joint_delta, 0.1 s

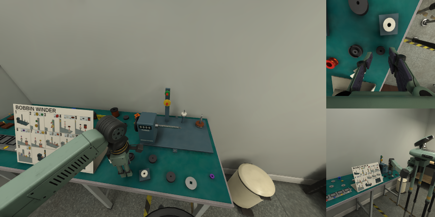R joints -111 93 77 139 77 96 45, 459 205 57, 0 0 -100, -96 -28 0, 42. Torso joints 608. Base. Camera 243 12 554, 80 11 -58, 14 -99 0

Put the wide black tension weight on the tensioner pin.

R497487531506531488502500
